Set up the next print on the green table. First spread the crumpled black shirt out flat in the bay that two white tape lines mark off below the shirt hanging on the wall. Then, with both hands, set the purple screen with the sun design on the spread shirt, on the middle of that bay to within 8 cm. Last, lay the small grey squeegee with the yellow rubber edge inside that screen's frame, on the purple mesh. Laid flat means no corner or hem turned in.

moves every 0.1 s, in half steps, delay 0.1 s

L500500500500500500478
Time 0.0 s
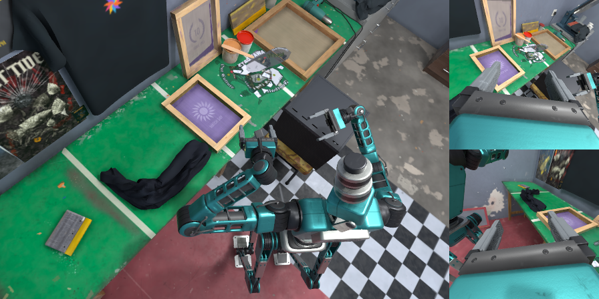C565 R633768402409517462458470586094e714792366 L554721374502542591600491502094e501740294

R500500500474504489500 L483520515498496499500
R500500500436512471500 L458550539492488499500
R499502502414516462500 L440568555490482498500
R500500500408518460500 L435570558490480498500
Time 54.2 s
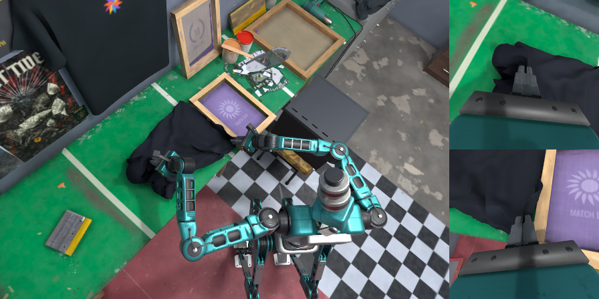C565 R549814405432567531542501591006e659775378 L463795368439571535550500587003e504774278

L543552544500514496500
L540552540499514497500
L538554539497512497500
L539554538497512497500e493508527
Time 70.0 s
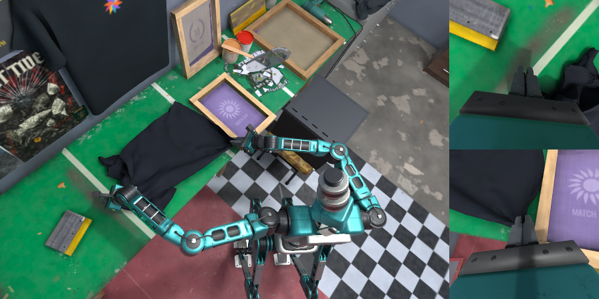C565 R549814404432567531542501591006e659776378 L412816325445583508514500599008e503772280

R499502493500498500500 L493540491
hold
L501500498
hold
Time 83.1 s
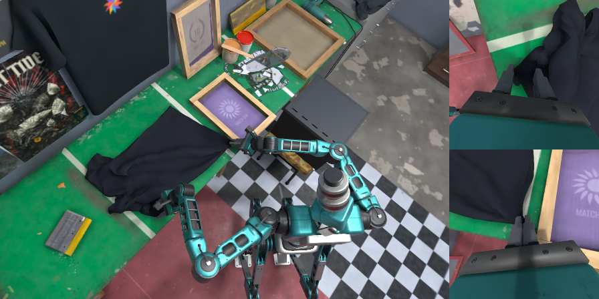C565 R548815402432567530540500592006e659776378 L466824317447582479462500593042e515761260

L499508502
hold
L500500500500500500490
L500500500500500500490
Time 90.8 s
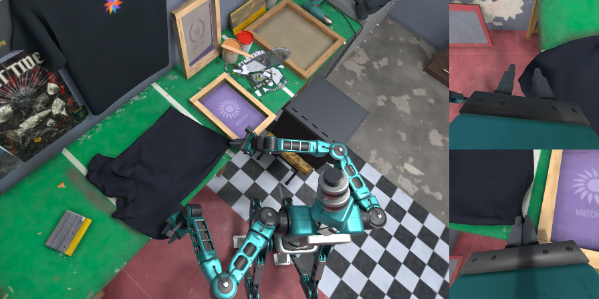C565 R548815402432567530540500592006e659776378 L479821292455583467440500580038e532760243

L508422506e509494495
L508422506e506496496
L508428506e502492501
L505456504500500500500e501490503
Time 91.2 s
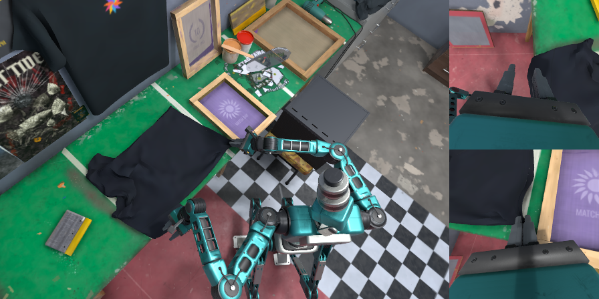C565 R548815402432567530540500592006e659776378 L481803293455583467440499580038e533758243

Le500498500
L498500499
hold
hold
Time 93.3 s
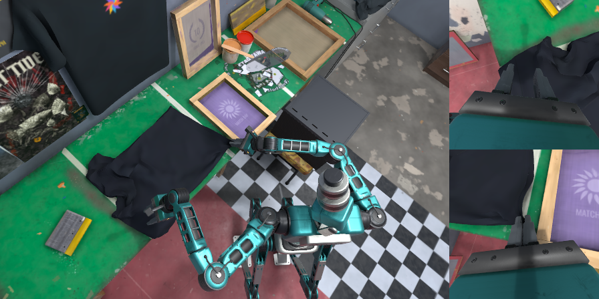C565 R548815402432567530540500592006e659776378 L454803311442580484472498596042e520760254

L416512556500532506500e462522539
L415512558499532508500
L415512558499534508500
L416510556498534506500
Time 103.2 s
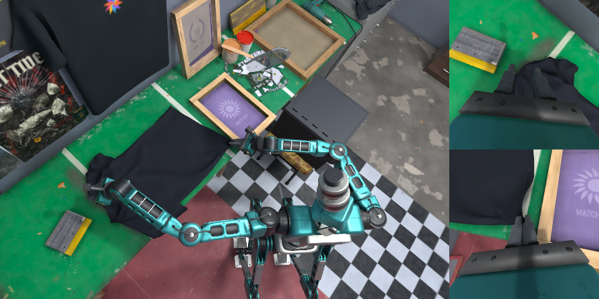C565 R548815402432567530540500592006e659776378 L402799330434575511516500599038e501773288

hold
L502508546501506507504e495512513
L507516594504514512500
L508518612504516512500
L508518605503516514500
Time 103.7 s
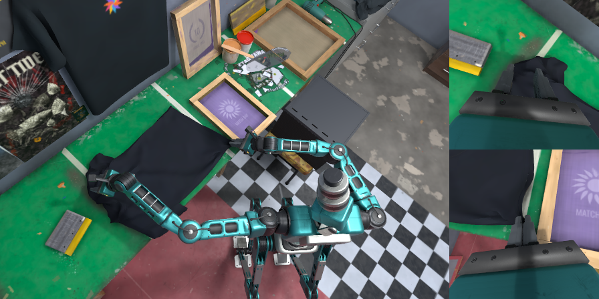C565 R548815402432567530540500592006e659776378 L403802343431571517523499597042e501775291

L508518607503518514500
L508520607504516512500
L505526604504516512500
L502538594504514512500
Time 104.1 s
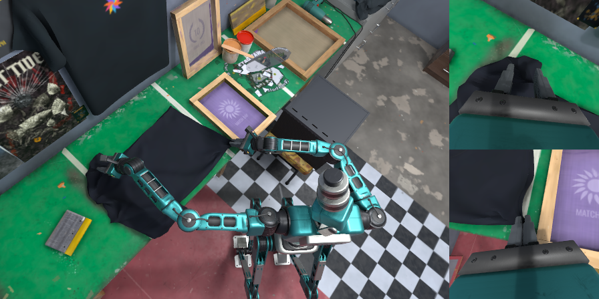C565 R548815402432567530540500592006e659776378 L405807370427562529536500593042e500780305

L492562566503510508500
L485580537
L488572514501502503500
L494550504
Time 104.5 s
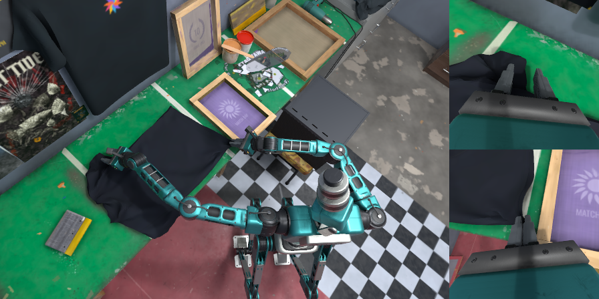C565 R548815402432567530540500592006e659776378 L404820380426559533541500591042e501784314

L497526497
hold
hold
L500502500498500499460
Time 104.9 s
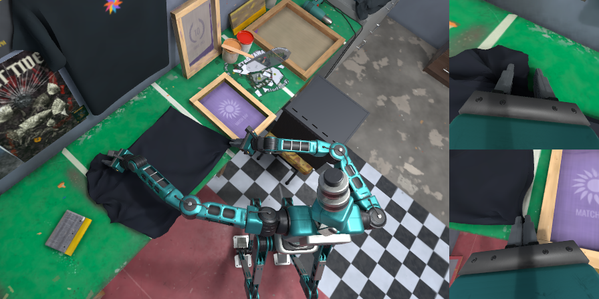C565 R548815402432567530540500592006e659776378 L403825380426558533541500591042e501787316

L500502500500500500460
L500502500501500498460
hold
L501502503500500500500
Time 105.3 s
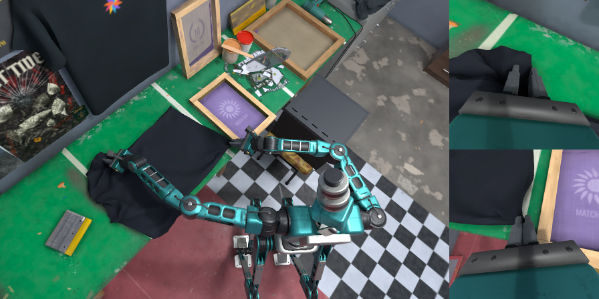C565 R548815402432567530540500592006e659776378 L403825379426559533541500591014e501787316

hold
hold
hold
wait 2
L493474506503500503500
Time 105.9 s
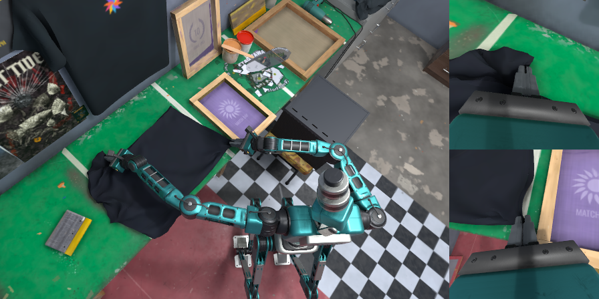C565 R548815402432567530540500592006e659776378 L403825380426558533541500591002e501787316

L488448514503500508500
L489438515504502510500
L492436514504502510500
L494436510503500508500
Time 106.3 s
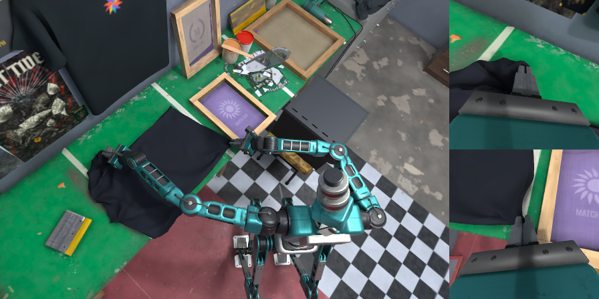C565 R548815402432567530540500592006e659776378 L401816382423554535541500591002e501785317

L495438511503500508500
L496438509503502508500
L498442510504502506500
L500464506
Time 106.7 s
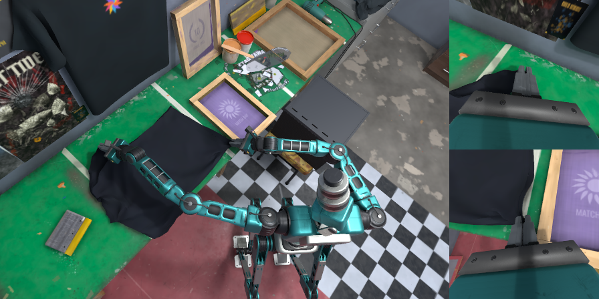C565 R548815402432567530540500592006e659776378 L400802384421549537542500591002e502783319

L499488502501500503500
hold
hold
hold
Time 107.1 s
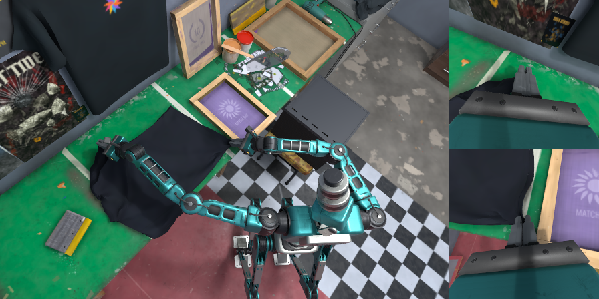C565 R548815402432567530540500592006e659776378 L400797385420547538542500591002e502782319

hold
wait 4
L501530503
L500558504501500503500
L500568506502502505500
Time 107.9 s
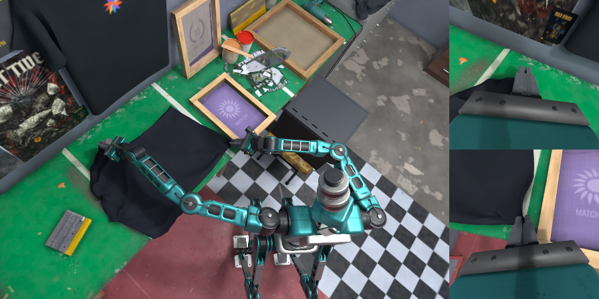C565 R548815402432567530540500592006e659776378 L400804386419546538542500591002e502784318

L502564505
L504558502
L503554499
L503552499
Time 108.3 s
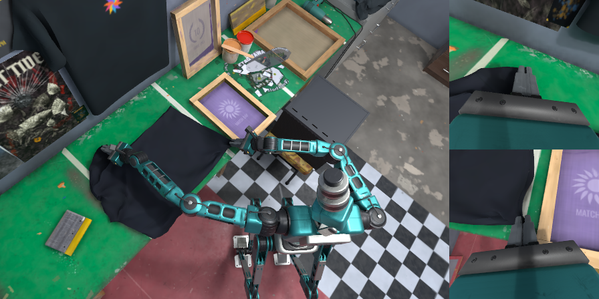C565 R548815402432567530540500592006e659776378 L401816386419544539543500590002e502787318

L503548499500500500535
L503530499
hold
hold
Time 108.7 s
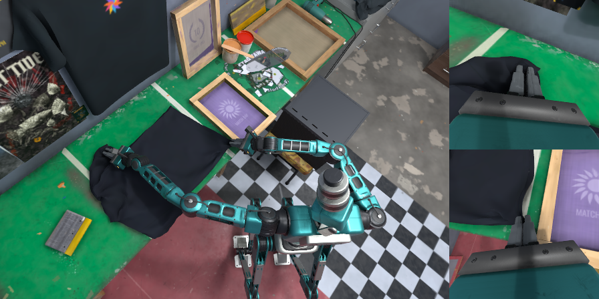C565 R548815402432567530540500592006e659776378 L401824386419544539543500590014e502790319

hold
hold
hold
hold
L501492498
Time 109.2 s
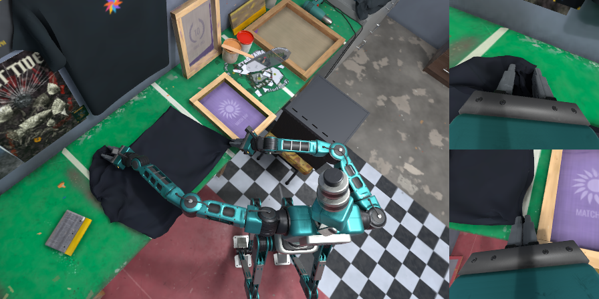C565 R548815402432567530540500592006e659776378 L401824386419544539543500590037e502789318

L510454496
L522416494
L539404495498502495500
L555414503496506490500
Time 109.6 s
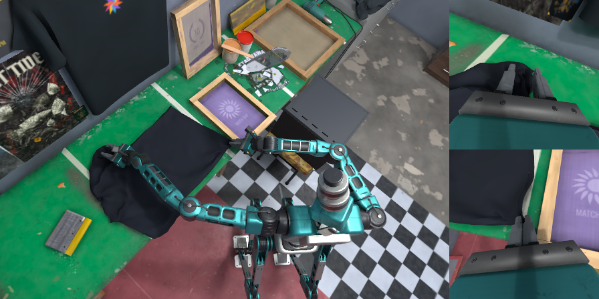C565 R548815402432567530540500592006e659776378 L404814385419544539543500590037e501785312

L573432513492508484500
L587448519488510478500
L596456525485510472500
L592460523487510473500
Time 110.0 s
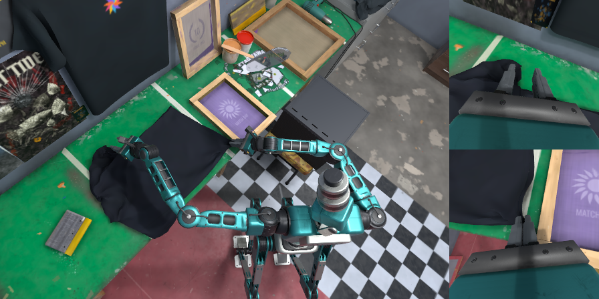C565 R548815402432567530540500592006e659776378 L419798387427556540548501588037e500780305

L559478516492508484500
L519494506
hold
hold
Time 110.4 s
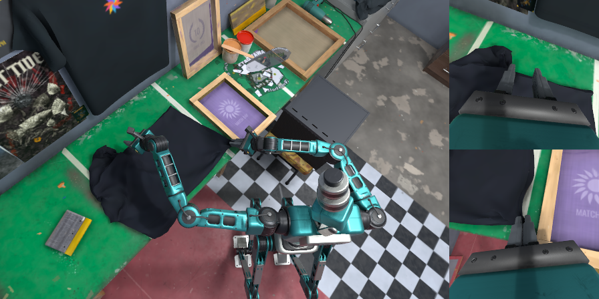C565 R548815402432567530540500592006e659776378 L432792390436567539552500585037e500779307

hold
hold
L499502502
hold
L499502502
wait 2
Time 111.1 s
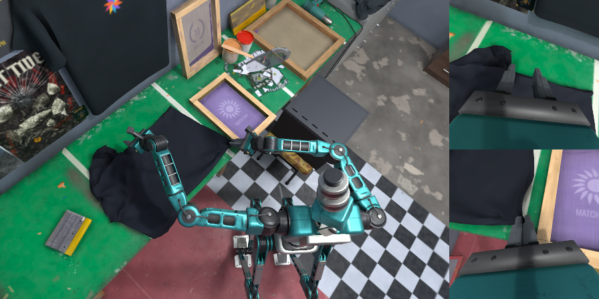C565 R548815402432567530540500592006e659776378 L432793390437567539552500585037e500779307

hold
L501532472497496492500
L500566444493490486500
L496580438491490485500
L492582451493492486500
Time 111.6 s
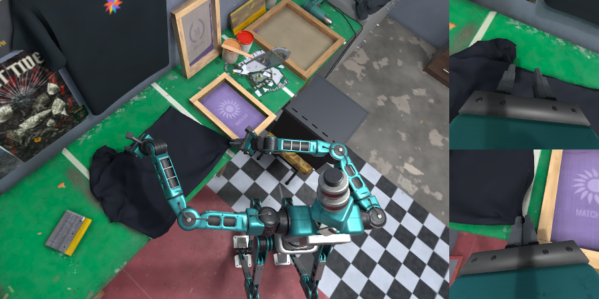C565 R548815402432567530540500592006e659776378 L432802382439572534548500588037e500777300

L483584473496494490500
L476580495
L485566505498500499500
L495546502
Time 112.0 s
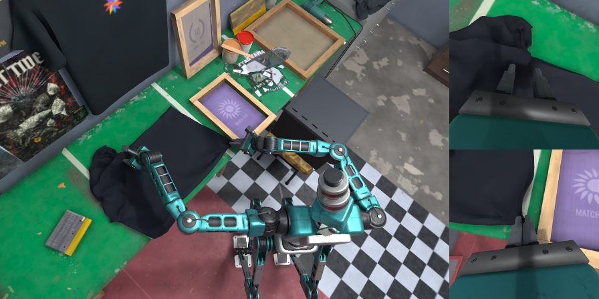C565 R548815402432567530540500592006e659776378 L428819378443576530545500589037e500778300

L500524500
L500508500500500500497
L500500500500500500508
L500498500500500500490
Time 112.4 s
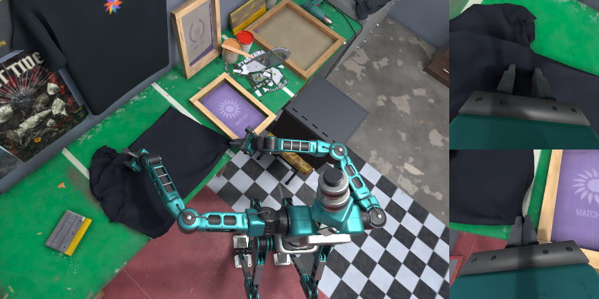C565 R548815402432567530540500592006e659776378 L427825378443577529545500589037e500779301

L500500500500500500490
L500500500500500500490
L500500500500500500490
L500500500500500500490
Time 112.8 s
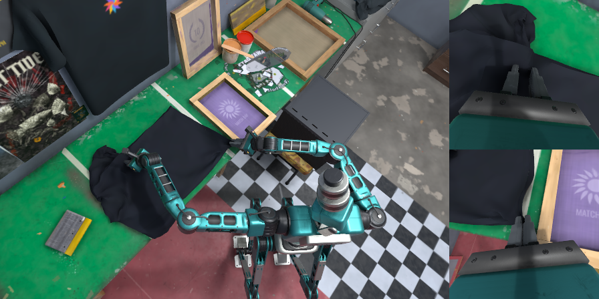C565 R548815402432567530540500592006e659776378 L427825378443577529545500589024e500779301

L500500500500500500490
L500500500500500500493
L500500500500500500494
hold
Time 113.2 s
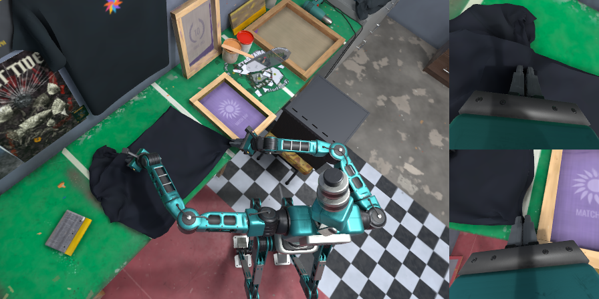C565 R548815402432567530540500592006e659776378 L427825378443577529545500589003e500779301

L500500500500500500495
hold
hold
hold
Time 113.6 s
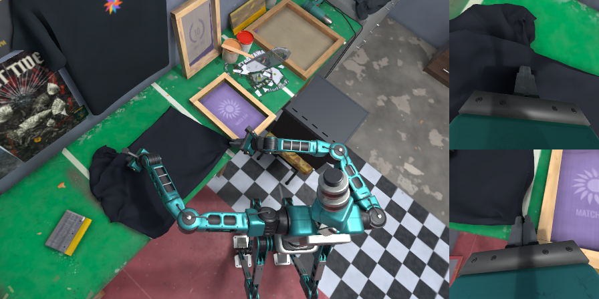C565 R548815402432567530540500592006e659776378 L427825378443577529545500589000e500779301

hold
L500492500500500500536
L500486500
L500484500
L500486500
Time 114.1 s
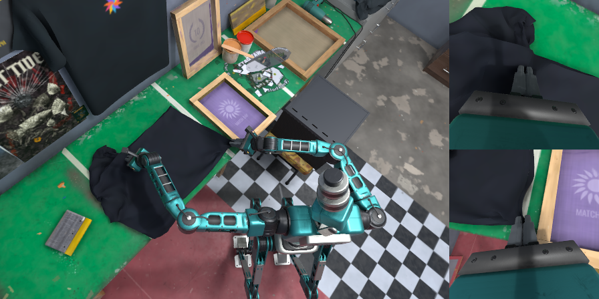C565 R548815402432567530540500592006e659776378 L427823378443576529545500589009e500779301

L500492500
hold
L500508500
L500520500
